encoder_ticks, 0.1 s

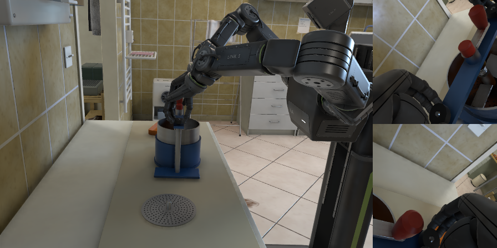R joints 136 12 -130 101 94 -67 105, 536 -58 997, -1 0 -100, 89 -45 -1, 21, tips 13 23 104, 18 57 105, 3 56 104, -10 53 102, -23 55 92. L joints 128 45 -121 109 92 -49 38, 535 141 996, -2 1 -100, -90 44 2, 20, tips 11 -24 103, 18 -58 105, 3 -57 105, -10 -54 102, -24 -56 92. Torso joints 625. Base. Camera 538 997 1275, -3 -95 -32, -100 1 4
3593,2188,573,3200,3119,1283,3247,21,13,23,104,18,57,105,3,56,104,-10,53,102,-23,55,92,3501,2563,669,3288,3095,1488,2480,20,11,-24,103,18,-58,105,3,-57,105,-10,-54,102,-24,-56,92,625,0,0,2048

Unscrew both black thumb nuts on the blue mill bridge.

3562,2344,608,3271,3033,1480,2868,6,14,40,99,17,46,102,3,53,103,-10,52,102,-23,53,92,3559,2441,614,3312,2972,1322,3024,5,15,-40,98,17,-46,102,3,-52,104,-10,-52,102,-24,-54,92,625,0,0,2048
